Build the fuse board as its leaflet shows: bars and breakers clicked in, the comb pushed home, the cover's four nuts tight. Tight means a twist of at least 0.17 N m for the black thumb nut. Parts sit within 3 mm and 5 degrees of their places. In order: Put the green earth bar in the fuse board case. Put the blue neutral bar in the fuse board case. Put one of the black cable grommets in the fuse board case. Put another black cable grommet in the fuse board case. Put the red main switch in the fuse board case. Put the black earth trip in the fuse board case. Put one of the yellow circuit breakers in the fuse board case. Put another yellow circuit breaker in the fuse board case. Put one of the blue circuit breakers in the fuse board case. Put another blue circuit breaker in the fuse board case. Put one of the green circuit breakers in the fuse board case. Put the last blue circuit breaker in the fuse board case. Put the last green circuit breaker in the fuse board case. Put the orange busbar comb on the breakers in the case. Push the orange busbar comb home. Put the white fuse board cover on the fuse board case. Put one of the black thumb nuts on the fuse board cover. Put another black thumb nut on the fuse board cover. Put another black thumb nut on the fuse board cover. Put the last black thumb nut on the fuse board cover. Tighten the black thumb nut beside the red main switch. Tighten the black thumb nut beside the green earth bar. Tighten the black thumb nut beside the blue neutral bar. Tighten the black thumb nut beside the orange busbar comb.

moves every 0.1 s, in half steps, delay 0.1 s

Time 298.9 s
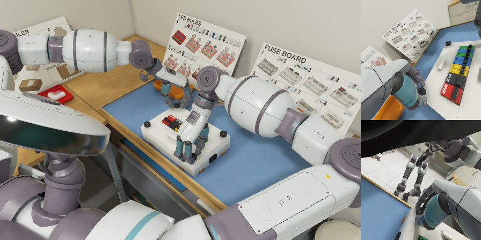C541 R507682419498600502441500419019t521538653i534578655m509578655e589631357 L491684489498600501404498473021t521463653i534422655m509422655e357604462

R500504500498424496500t500500499i499498500m500499500 L499500498502450499500t500499500i500504500e494508501
R500500500497458495500t501506498i499495499m500497499 L500500500502472499500t501495499i500503499m500502499
Rt501513496i498493497m499495497 Lt502488496i499505497m500504497
Rt501515496i499492497m499494497 L500500500t502485495i499507497m500506496
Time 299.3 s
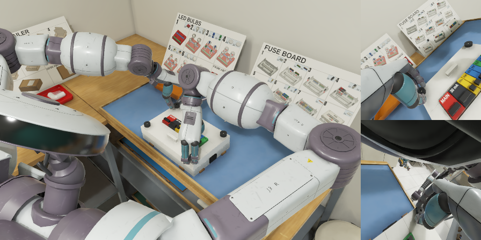C541 R507682419498600501472500404017t522539653i534576655m509576654e584630364 L491684489498600501412499452017t521462653i534424655m509424655e357605462

R500500500t501513497 Lt502488496i499505498m500504498
R500500500500514500500i499492498 L500498500500510500500t502486496i498507498m500505498
R500498500500552500500t501513496e521498462 L500498500500532500500t502485496m499506498
R500498500500582500500 L501500502500552500500t502487496m500505498
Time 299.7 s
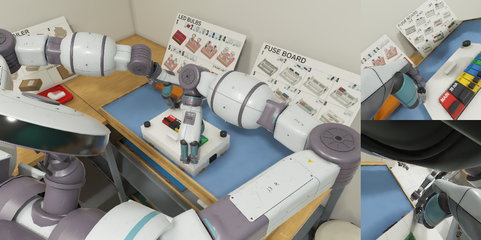C541 R507682419500600501457500410015t521540653i534576655m508575654e586630362 L491684489498600501408499461015t522460653i534424654m509425654e356606462

R500498500500594500500e541500418 L503498501500562500500t501485496i499508498m500506498e495570512
R500498500501598502500t502515496i498490497m500493498 L502498499498566501500m500505498
R500498500501598502500t502516495e541496400 L502500499498570501500t501484495e521586519
R501498497502596504500 L504498498498574501500
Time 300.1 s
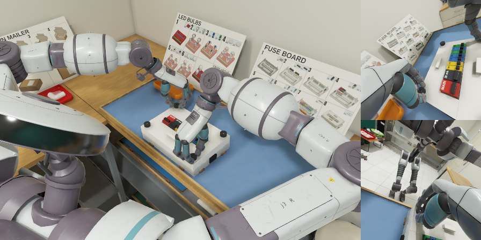C541 R507682419501600500408501460014t521540653i534576655m509574654e594630344 L491684489498600503400498508015t522460653i534425654m509425654e357621466

R499498498502596504500e529490400 L504498498496578502500
R499498498504594503500 L504500498496586502500
R499498498503590501500e517480410 L504498498496594502500e587530516
R497498499503586501500 L504500498497600504500
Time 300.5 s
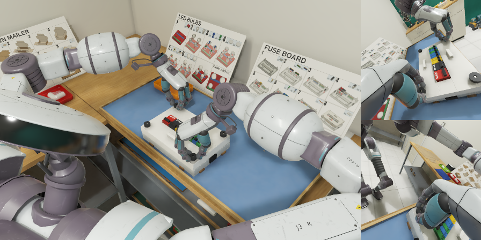C541 R507682419501600501402501520014t521540653i534575655m509574654e598628329 L491684489499600502418498558015t522460653i534425654m509425654e365629468

R498498501504580503500 L504500498499604503500e617506509
R500498500504574503500 L503498496500608504500e623488504
R500498500503570501500 L503500496500608504500e623480498
R500500500502568499500 L502502499498608505500
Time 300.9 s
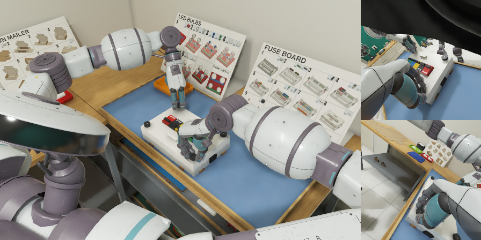C541 R507682418500600500429500571014t520539653i534574655m509573653e600623316 L491684489501600502481499598015t522461653i534425654m509425653e387631470

R500500500502558499500t501511497i499495498m500498499 L502502499499590507500t500490497i499504498m500503499e593474488
R500500500502532499500t500502500i500499500m500499500 L501502497501552506500t500499500i500501500m500501500e554464490
R500500500502500499500t501499500i500501500m500501500 L501500497502502504500t500501500i500499500m500499500e509462495
R498500501502466499500t501499500 L499498498501444502500e459476503
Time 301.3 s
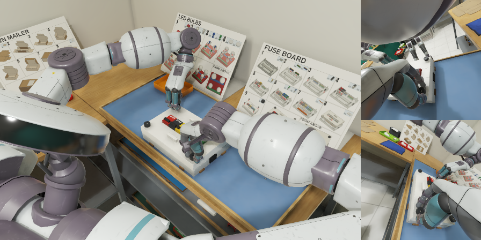C541 R507682418500600501455499589016t519538653i534575655m509574654e600621314 L491684489500600500532500595017t522462653i534424654m509425654e405627469

R498498501500442500500t501499500i500501500 L497500499503406501500t499500500i500499500m500498500
R499496503500430500500i500501500m500501500e501528520 L497496499502394499500i500499500m500498500
R499498503500428500500t500496500i500504500m500504500 L497496499501394497500t501503500i500496500m500496500
R500500500497424499500t500493499i500509499m500509500 L497496499500396496500t501507499i500492500m500492500
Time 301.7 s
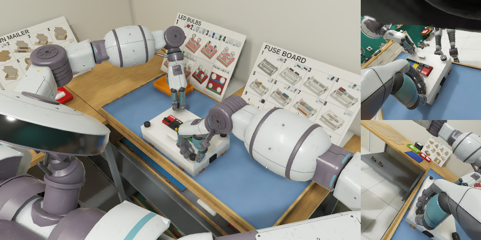C541 R507682419500600502419499558021t521535653i534577655m509576654e600625317 L491684489497600502458497591022t521464653i534422654m509422653e385624470

R500500500497420499500t500492500i500508500m500509501 L497498499500398496500t500507500m500493501e385488490
R498502501497414499500t501496500 L497500499500402496500t500504500m500495501
R501502502497410499500t501500500 L499498498502408495500
R501502502497408499500e477514595 L500500500502416495500t500499500e428454478
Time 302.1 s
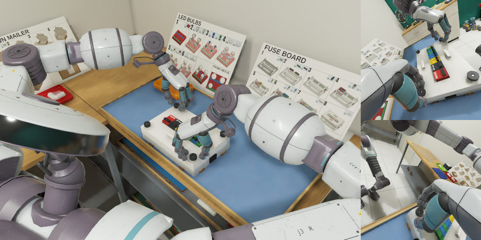C541 R507682418500600503400500500036t521529653i534585655m509585655e598631331 L491684489496600502409496541035t522470653i534415654m509415654e365620467

R501502502497406499500 L500500500502424495500
R500502500497404499500t500504501i499496500m501496500e464500601 L500498500502430495500t500496500i499503500m500503500
R500502500498404496500t500507501i499492500m501493500 L500500500503434496500t500493500i499507500m500507500
R499502503498404496500t500510500i500494500e457498596 L498500501503438496500t500491500i500510500m500510500
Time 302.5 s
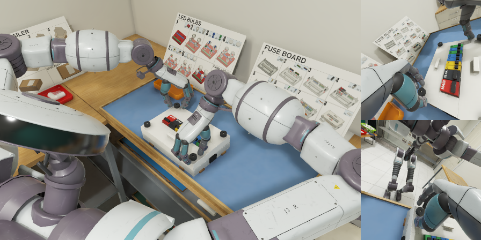C541 R507682419498600503423500436028t522533654i533581655m509581655e592632350 L491684489497600501401498488028t522466653i533418655m509418655e358607463

R498504501498406496500t500505500i500494500m500494500 L497502499503440496500t500495500i500505500m500505500e498460487
R500502500497414495500t500505500i500495500m500495500e460484575 L499500498504444498500t500502500i500504500m500505500e496494497
R500500500497444495500t500502499i500498499m499499499e471476549 L499500498502464499500t501496499i499502499m500501499
R500500500498478496500t500509497i499496498m499498498 L500500500502486499500t501489497i499505498m500504498
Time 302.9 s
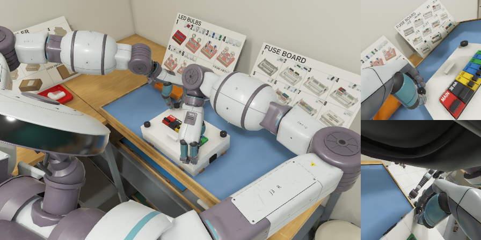C541 R506682419498600501468501405018t522538654i534577655m509576655e585631362 L491684488498600501411499455019t521464653i534424655m509424655e357603462

Rt501513495i499494497m499495497 L500500500t501484495i499507497m500506496
R502500499t501515495i499492497m500493497 Lt501490497i499505498m500504498
R500500500499504498500t501516496i499492498 L500498500500502500500t501489497i499505498m500504498
R500498500499536498500t501515496 L498498501500522500500t501487496i499506498m500505498
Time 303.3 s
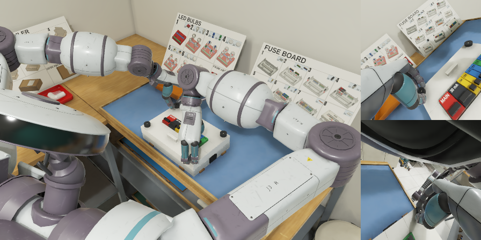C541 R506683419499600501472500404015t522540652i534576654m509575653e584630365 L491684489498600501412499452016t522461652i533425654m509425653e357603462

R500498500500572500500e531500446 L499500503501546502500t501492498i499504499m500503499
R502498499500592500500 L501498502501560502500t500491498i499506499m500504499e492550511
R502498499501598502500 L502498499498564501500t500489497i499507498m499505498
R500498500501598502500e542498402 L502500499497566499500t500487496m499506497
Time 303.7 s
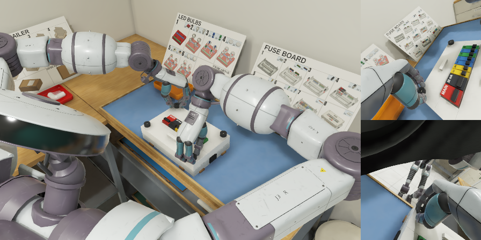C541 R507682419501600501428501431015t521541653i534576654m509575654e589629356 L491684489498600502401498484016t522461652i533424654m509425654e356609463

R499496498501594502500 L502500499498570501500
R499496498503592501500e531492403 L502498499498574501500t500485496i499508498m500507498
R499498498504594503500 L502498499496582502500
R499496498504594503500e521482406 L502498499496588502500e576534517
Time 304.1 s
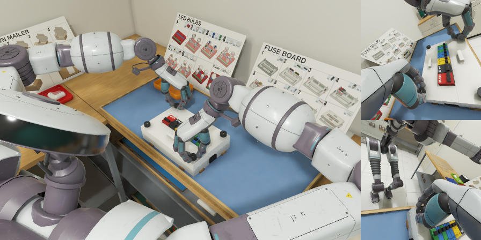C541 R507682419502600500400502494015t521540653i534576654m509575653e596628337 L491684489499600502406498535015t522460652i534425654m508425654e360621466

R499496498502588504500 L504500498499596503500
R499498498504582503500e509476430 L502498499499602503500e610518513
R498498501504576503500 L502500499497606504500
R498498501503570501500 L502500499498606505500e624502501
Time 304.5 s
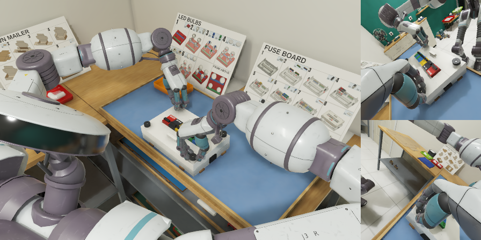C541 R507682418500600500420500560015t521540653i534575654m509574653e600623317 L491684489501600502461499592015t522461653i534425654m508426654e384629470

R500498500503568501500 L502500499500606504500
R500498500502566499500t502515496m500496499 L502502499500604504500t501486496m500506498e605492491
R500500500502548499500t501507498i499497499m500498499 L502502499501576506500t500494498i499503499m500503499e576484490
Rt500499500i499500500m500500499 L502502499501534506500t500501500i500499500m500499500e539480493
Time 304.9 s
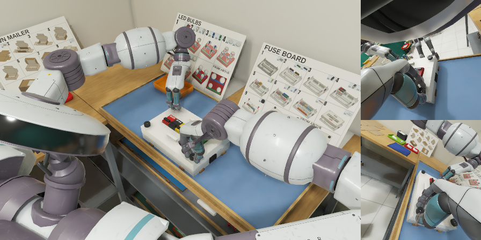C541 R507682418500600500454500589015t521540653i534575654m509575654e600620314 L491684489501600500529499596015t522461653i534425654m509426654e404627469

R498500501502486499500i500501500m500501500 L500500500502480504500e493476499
R498498501502456499500t500499500 L500500500501430502500i500499500m500499500e444484504
R498496501500438500500i500501500m500501500 L498498501502402499500t499500500i500499500m500499500
R498496501500434500500t500499500i500502500m500502500e500530522 L497496499501396497500t500501500i500498500m500498500
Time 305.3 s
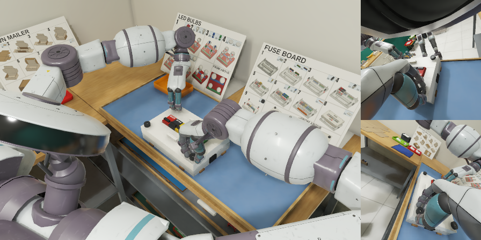C541 R507682418501600501434499575019t521537653i534578655m509576654e600621314 L491684489498600502490498600019t521463653i534423655m509424654e395625470

R499498503500430500500t500495500i500506500m500506500 L497496499500398496500t501505500i500493500m500493500
R500500500498424501500t500492500i500508500m500508501 L499496498500398496500t501508500i500491500m500491500
R500502500498418501500t500494500m500507501 L497500499500400496500t500506500i500494500e389490490
R499502503498414501500t500498500 L498500501501404493500t500502500
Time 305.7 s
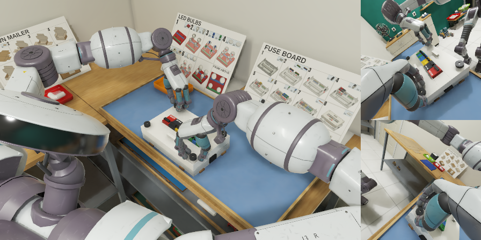C541 R507682418500600502407500536032t521531653i534584655m509583654e600627320 L491684489497600502432496573033t522469653i534416654m509416654e378624469

R499502503497410499500e481516591 L500498500501410493500e414462481
R499502503497406499500 L499500498502418495500
R501500502499404498500t501502500i500499500m500499500e469504601 L499498498502424495500t500499500
R500502500499404498500t501505500i500496500m500496500 L500500500502430495500t500495500i500504500m500504500
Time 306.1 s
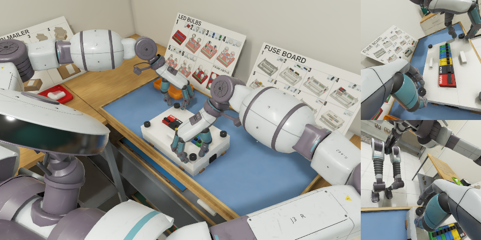C541 R507682419499600502404500471035t521530653i534586655m509585654e597631337 L491684489497600502402497517035t522470653i534415654m509414654e362616466

R498500501498404496500t500508500i500492500m500492500e459500600 L500498500503434496500t500492500i500507500m500507500e483436480
R498502501496406497500t500510500i500490500m500490500 L498500501501438497500t500490500i500510500m500510500
R498500501498408496500t500504500i500494500m500495500e456494585 L499500498501442497500t500497500i500505500m500505500e499466489
R498502501498418496500i500496500m500499500e461478569 L499500498504448498500t500502500i499504500m500505500e497500499
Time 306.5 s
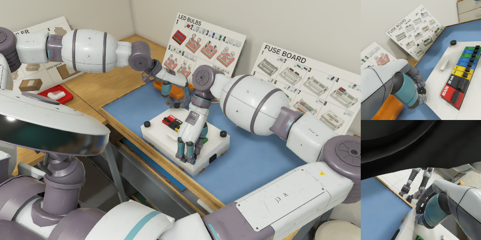C541 R507682419498600502452501412017t522539654i534577655m509577655e587632360 L491684489498600501406498465018t521462653i534423655m509424654e358603462

R498502501498450496500t500505498i499497499m500498499 L500500500504468498500t501496499i499502499m500500499
R500502500498482496500t501513496i499494497m500495497 Lt501489497i499505498m500503498
Rt501517495i498491497m499492497 Lt501483495i499508497m500506497
R500500500t501513496i499493498m500494498
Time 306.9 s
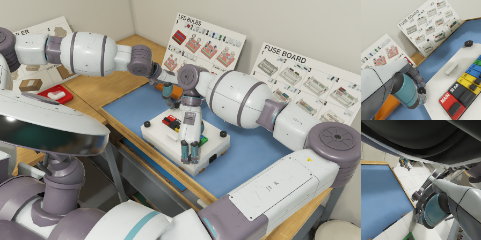C541 R506683419499600501472501404015t522540653i534576654m509575654e584630365 L491684489498600502412499452015t521461653i534424654m509425653e357604462

R500500500499508498500t501516495i499492498m500494498e501492497 L500498500500504500500t502484496i498508498m500506498
R500500500500544500500t500510497i499495498m500496498e518494469 L500498500500526500500
R503498501500578500500 L500498500500550500500
R503498501501594502500t501511497e542502420 L502498499498562501500t501487496m500505498e492568515
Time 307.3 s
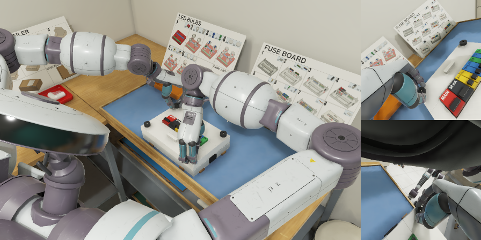C541 R507682419500600501445501416015t521540653i534576654m509576654e587629359 L491684489498600502405499469015t522459653i534424655m509425654e356606462

R502498499501598502500t502513496i499493498m500494497 L504500498498566501500t501486496i499510497m500506498
R500498500501598502500t502515496i499492498m500493498e540496403 L502500499498568501500t501485495e515590520
R501496497501596502500 L503498496498572501500
R499496498504596503500e532490396 L501498497498578501500i498508497
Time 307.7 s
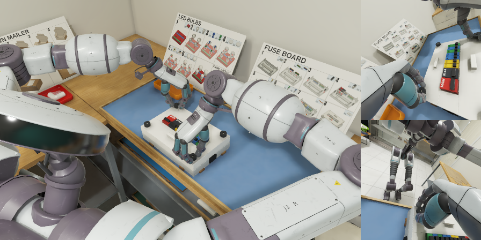C541 R507682419501600500404501473015t521540653i534576654m509576654e595628340 L491684489499600502402498519014t521460653i534425655m509425654e358624466

R499498498504596503500m499493497 L503498496499584503500
R499496498504592503500e520480407 L503498496497590504500e585530517
R500498500504586503500 L502500499497598504500
R500498500503580501500 L502498499497604504500e615510510
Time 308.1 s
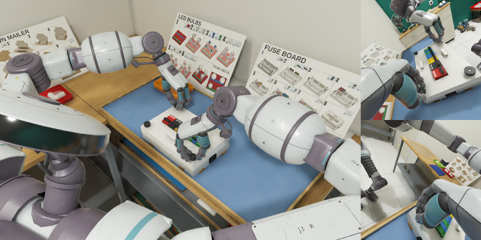C541 R507682418501600500405501532014t521540653i535575654m509575654e599625326 L491684489500600502427498568015t521460653i534425654m509426654e369630469

R500498500503574501500 L501498497498604505500e622490505
R501498502503570501500 L502498499501604506500e621480499
R500498500503568501500 L502500499501606506500e615482492
R500500500503562501500t501512496i498494498m500497499 L502500499501598506500t502488496i499506498m500504498e600476489
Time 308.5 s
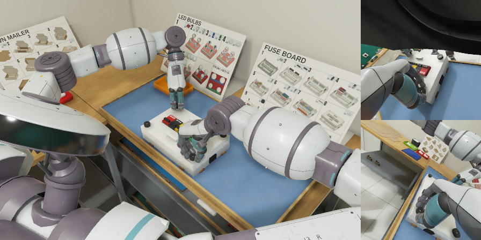C541 R507682418501600500436501577014t521540653i535575654m509574653e600620315 L491684489501600501495499600014t521460653i534425654m509426654e392630470

R500500500503540501500t500504499i499498500m500499500 L500500500501562506500t500496499i500502499m500501499e563470490
R500500500502512499500t501500500i500501500m500501500 L499500498500518504500t499500500i500499500m500499500e524468494
R498500501500476500500t500499500 L497498499502464504500t499500500e478472500
R499498503500448500500i500501500m500501500 L498498501503418501500t499500500m500498500
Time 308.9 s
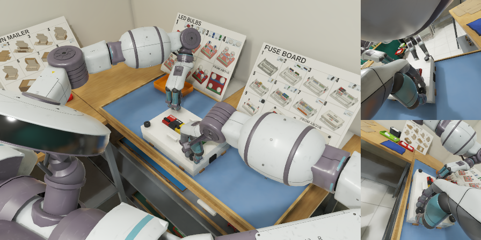C541 R507682418500600501449499586017t521538653i535577655m509575654e600619313 L491684489500600501521500598018t521463653i534424654m509425654e403624469

R499498503500436500500t500499500i500501500m500501500e500522513 L498498501502398499500i500499500
R496496502500432500500t500498500i500503500m500503500e501540529 L496496500501396497500t501502500i500497500m500497500
R498498501498428501500t500494499i500507499m500507500 L497496499501398497500t501507500i500492500m500492501
R500498500498422501500t500492500i500507500m500509501 L497496499500398496500t502509500m500492501e386490493
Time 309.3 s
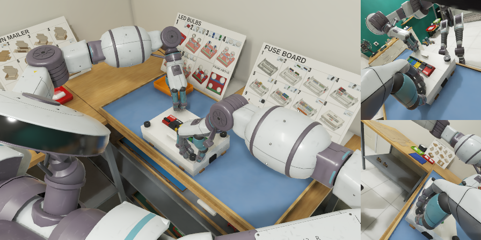C541 R507682419501600502418499558022t521536653i535579655m509577654e600623316 L491684489498600502458497591022t521464653i534421654m509422654e388624470

R500502500498418501500t500495500i499505500 L497500499500400496500t501505500i500495500
R498502501497412499500 L498498501502404495500t500501500m500497500e403468482
R498502501497408499500 L499500498502410495500m500499500
R501500502497406499500e472510600 L500498500502420495500e442450478
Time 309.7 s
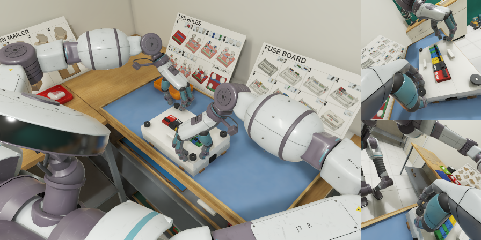C541 R507682419500600502400500500035t521530653i534586654m509585654e599629329 L491684489497600502409496541035t522471653i534415654m509415654e367620468

R501502502497404499500t500502500i500499500m501498500 L500500500502426495500t500497500i500501500m500502500
R498500501497402499500t500506500i500495500m501495500e463500602 L500498500502432495500t500494500i500504500m500505500e471436479
R497502499497402499500t500509500i500492500m500492500 L499500498500436496500t500491500i500508500m500508500
R498500501498406496500t500510500i500490500m500495500e455494593 L497498499501438497500t500490500i500510500m500505500
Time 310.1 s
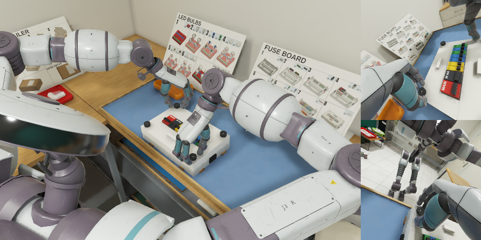C541 R507682419499600502423500436028t521534653i534583655m509581655e593631348 L491684489498600501401498489028t522466653i534417654m509418655e358608463

R498502501498410496500t500503500i500495500m500495500e457492583 L499502498504440498500t500496500i500504500m500505500e498474492
R497500499498426496500t500503500i500500499m500500499e464478561 L501500497504452498500t500501500i499500500m500501500e496506500
R498502501498460496500t500502499i499498499m500498499 L500502500501474497500t501495498i499502499m500502499
Rt500509498i499495499m500497499 L501498502502492499500t502488496i499506498m500505497
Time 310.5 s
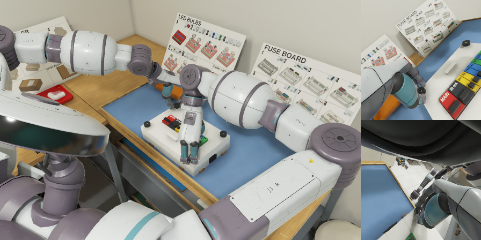C541 R507682419499600502471501404018t522539653i534578654m509578654e585629363 L491684489498600501412499453019t521462653i534422655m509423655e358602462

Rt501515496i499491498m499493498 Lt502485496i499507498m500506497
Rt501516495i499490497m499492497 Lt501489497m500504499
R500500500498518501500t501516495i499490497 L500500500500512500500t502486496i499507498m500504498
R500498500500556500500e524498459 L500500500500536500500t502484495m500505498
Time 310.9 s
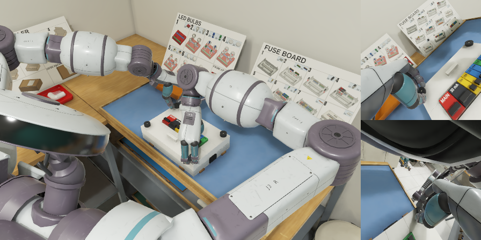C541 R506682419500600501471501404015t522541653i534576654m508576654e584628365 L491684489498600502412499453016t521460653i534423654m509425653e358602462

R500498500500584500500t501516495m500493497e535494433 L501498502500554500500t501489497i499505498m500503499e488548508
R502498499501594502500 L502498499498560501500t501488497i499506498
R500498500501594502500e541498409 L502500499498562501500t501486496i498507498m499505498
R500498500501594502500 L504498498498566501500t501485496i498508498
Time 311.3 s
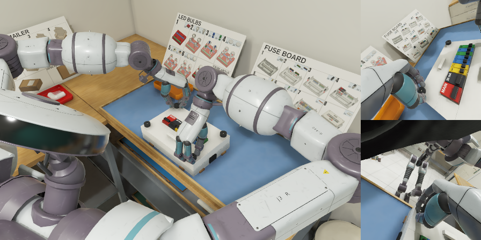C541 R507682419501600501422501437014t521541653i535576654m509576654e590628353 L491684489498600502401498489016t522460653i534423654m509425654e356610463

R499496498502592504500e535494401 L504498498498570501500t501484495i498509498m500506498
R499496498502592504500 L504500498496576502500
R500496500504594503500e523486405 L504498498496584502500e565542518
R498496501504592503500 L504498498497592504500
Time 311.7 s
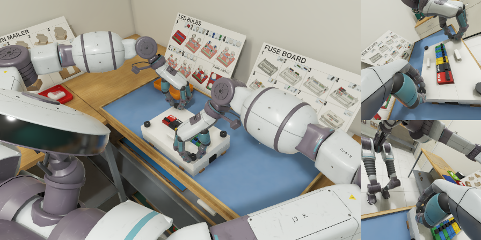C541 R507682418501600500401501510014t522540653i535575654m509575654e598626329 L491684489499600502413498549015t521460653i533424654m509425654e365623468

R500496500504586503500e509478421 L504498498499598503500e603528517
R500498500504578503500 L502500499497604504500e614518511
R499498503503572501500 L502498499497606504500
R501498502501570502500 L502500499498606505500e623496498
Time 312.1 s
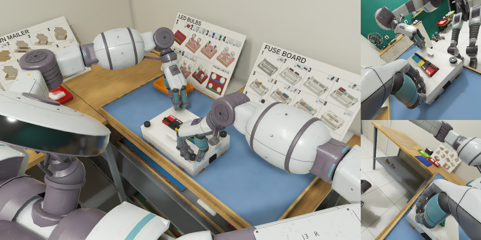C541 R507682418501600501419500559014t521540653i535575654m509574653e600622318 L491684489501600502460499592015t521460653i533424654m509425654e381628470

R500498500503568501500 L502500499501604506500
R500500500502560499500t501512496i498495498m500497499 L502500499501594506500t501488497i500505499m500504499e596490489
R501500502502538499500t500503499i500498500m500499500 L502502499501560506500t500497499i500502499m500501499e561488491
R501500502502508499500t500499500i501500500m500500499 L502502499502514504500t500501500i500499500m500499500e518476495
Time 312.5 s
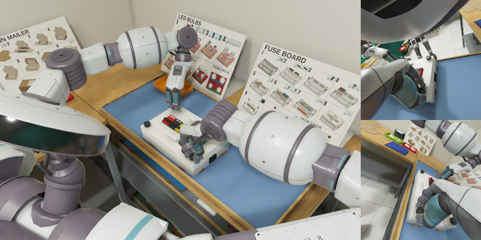C541 R507682418500600501454500589015t521539653i534575654m509575653e600618314 L491684489501600500529500596016t521461653i534424655m509425654e402628469

R500498500500474500500i500501500m500501500 L499500498502458504500e469478500
R500498500499446498500t501500500m500501500 L497498499501416502500i499499500m500499500
R499498503499434498500i499501500m500501500 L498498501502398499500t500500499m500499500
R499498503500432500500t500497500i500503500m500504500e503536528 L496498502501396497500t501502500i500497500m500496500e387504504
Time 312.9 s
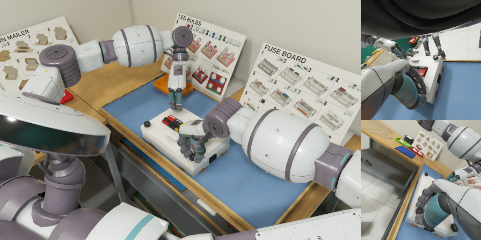C541 R507682418501600502435499576019t522537653i535577655m509576653e600619314 L492684489498600502492498600019t521463653i533423655m509424654e398624469

R500500500498428501500t499493500i500508500m500508501 L497496499500398496500t501507500i500492500m500492500
R502502499498422501500t499492500m500508501 L499496498500398496500m500492500e385484491
R500502500498416501500t499496500i499505500 L499500498500402496500t500504500m500495501
R498502501497410499500t500499500 L497498499502406495500e403468482
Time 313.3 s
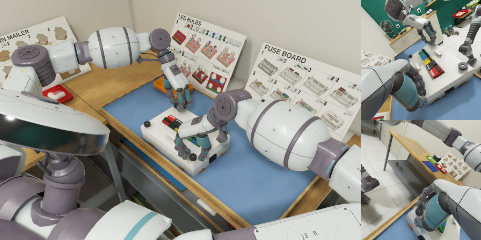C541 R507681419500600503405499531034t521530653i534584655m509584654e600625321 L491684489497600502426496568033t521469653i533415655m509416654e376623469

R498504501497408499500t500501500m500501500e480518593 L497500499502412495500e419458483
R501502502497406499500 L498498501502420495500
R501500502497402499500t500504500i500498500m500498500e466504605 L500498500502426495500t500498500i501502500m500502500e458442479
R498502501496402497500t500507500i500494500m500494500 L499502498502432495500t500494500i501506500m500506500
